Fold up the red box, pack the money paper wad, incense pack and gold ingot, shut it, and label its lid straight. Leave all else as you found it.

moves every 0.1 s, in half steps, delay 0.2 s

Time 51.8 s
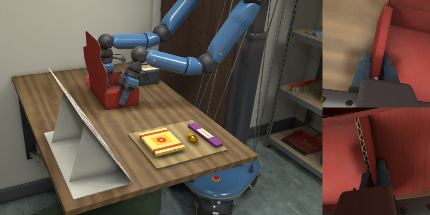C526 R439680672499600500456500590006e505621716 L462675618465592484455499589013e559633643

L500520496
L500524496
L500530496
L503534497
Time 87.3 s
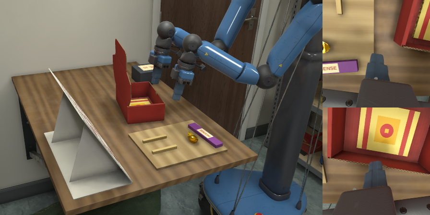C526 R504649612485599491430496571009e574621658 L526651578480598494469500595000e612623580

R576502429507444495530 L579518421502498495500
R576504430506442498500 L577516422500498496500
R574504431506442498500 L576516424500496496500
R574504431504444499500 L576518424500496496500
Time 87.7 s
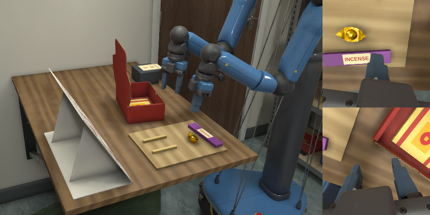C526 R523650594492599492404494529053e578621653 L546656558483598495467499594000e627627576

R574504431504444499500 L578518423500498496500
R574504429506444498500 L576516424500498496500
R571506428506444498500 L576516424500496496500
R563520425509446496500 L578518423500496494500
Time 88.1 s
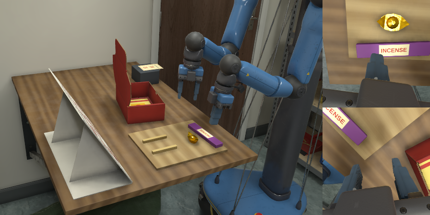C526 R539651579496600494401495485053e582620646 L563659542486599496465499594000e637629576

R554534422511448494500 L577516422
R539546421507456495500 L575516422500498496500
R526550428504470499500 L575518422500498496500
R513534456500486500500 L578518423500498494500
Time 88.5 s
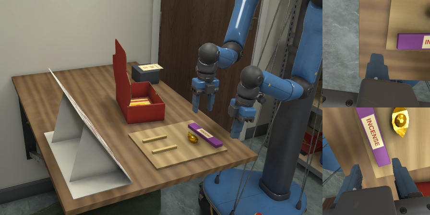C526 R549658564500600500412500453053e583615635 L578663527489599497463499593000e643629577

R503510486 L572516430
L544508458499498496500
R499498503 L514502486
hold
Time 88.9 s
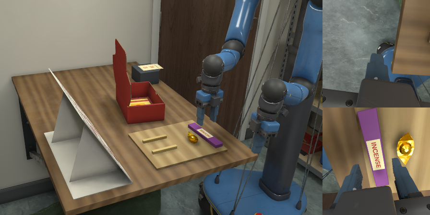C526 R551662558500600500415500448053e583612630 L592666513491600497462499593000e643629576

hold
hold
hold
R499540498500498500500
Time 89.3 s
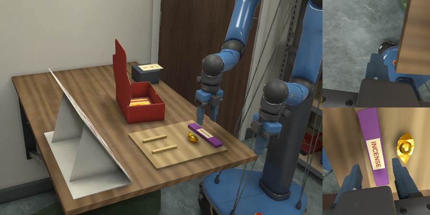C526 R551662558500600500415500448053e583612631 L592666513492600497462500593000e643629576

R500576496
R499570496
R499544498500500500476
R500526500
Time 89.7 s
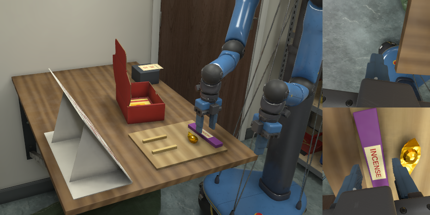C526 R551675557500600500415500447053e583612630 L592666513492600497462500593000e643629576

R501512502
R501492502
R500470500
R500436500
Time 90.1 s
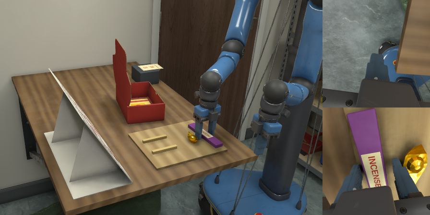C526 R551676557500600500415500447035e583612630 L592666513492600497462500593000e643629576

R497408503500502500500
R480406516500506500500
R461420532500510500494
R438450551502512499500 L500498500
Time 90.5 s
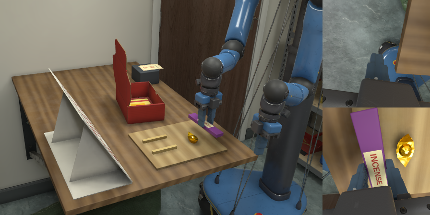C526 R548657560500600499414500450033e582612631 L592666513492600497462500593000e643629576

R422480564502512499500
R417496568500512500500
R417500568500512500500
R417500570501512502500
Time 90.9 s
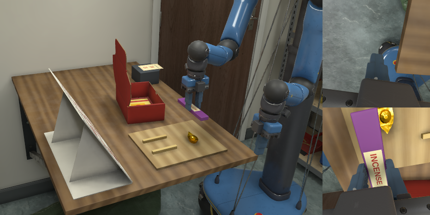C526 R531653573500600499409500458033e576613636 L592666513492600497462500593000e643629576

R419498569501512502500
R419498567502512499500
R417500568502512499500
R417500568501508502500
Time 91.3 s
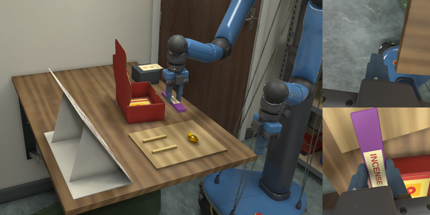C526 R515653587501600500406500465033e569613642 L592666513492600497462500593000e643629576

R419498567501504502500
R419498567
R419498567
R417500568
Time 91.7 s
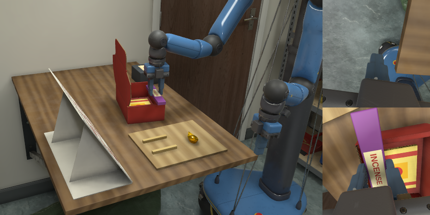C526 R496653602501600500405501469033e560611647 L592666513492600497462500593000e643629576

R423500563
R453498539
hold
hold
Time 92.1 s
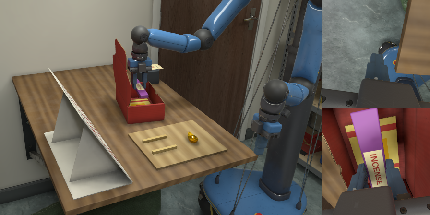C526 R481653615500600500405501469033e551606651 L591666513492600497462500593000e643629576

hold
hold
hold
R496538501
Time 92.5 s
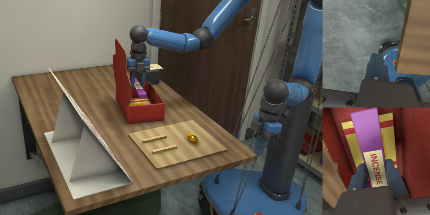C526 R481653614500600501405500469033e551606651 L592666512492600497462500593000e643629576

R494578500498502501500
R495590498
R495584498
R497560499500500500500
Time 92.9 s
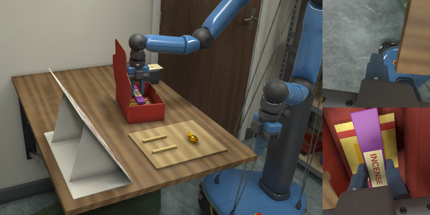C526 R480666614500600500405500470033e551606651 L592666513492600497462500593000e643629576

R500534500500500500512
R500516500
R501508502
R498466501
